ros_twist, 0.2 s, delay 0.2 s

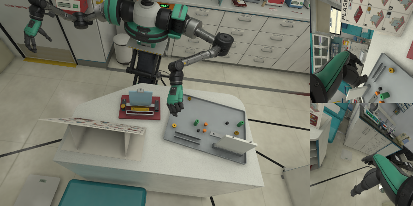R 399 -521 221, -1 0 -100, 98 -20 -1, 96, tips 15 -12 123, 21 106 124, 4 106 125, -13 107 122, -28 104 102. L 566 332 177, 16 52 -84, -98 21 -6, 20, tips 15 -23 124, 15 -72 125, 6 -43 74, -10 -40 66, -21 -39 60. Base. Camera 1013 278 868, -55 -8 -83, -26 96 8

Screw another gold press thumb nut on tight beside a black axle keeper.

right_twist: {linear: {x: 0.000, y: 0.000, z: 0.000}, angular: {x: 0.00, y: 0.00, z: 0.00}}
right_gripper: {position: 0.096}
right_thumb: {thumb_x: 0.000, thumb_y: 0.000, thumb_z: 0.000}
right_index: {index_x: 0.000, index_y: 0.000, index_z: 0.000}
right_middle: {middle_x: 0.000, middle_y: 0.000, middle_z: 0.000}
right_ring: {ring_x: 0.000, ring_y: 0.000, ring_z: 0.000}
right_little: {little_x: 0.000, little_y: 0.000, little_z: 0.000}
left_twist: {linear: {x: 0.002, y: 0.011, z: -0.220}, angular: {x: 0.02, y: 0.02, z: 0.04}}
left_gripper: {position: 0.019}
left_thumb: {thumb_x: 0.000, thumb_y: 0.000, thumb_z: 0.000}
left_index: {index_x: 0.000, index_y: 0.000, index_z: 0.000}
left_middle: {middle_x: 0.000, middle_y: 0.000, middle_z: 0.000}
left_ring: {ring_x: 0.000, ring_y: 0.000, ring_z: 0.000}
left_little: {little_x: 0.000, little_y: 0.000, little_z: 0.000}
cmd_vel: {linear: {x: 0.000, y: 0.000}, angular: {z: 0.00}}
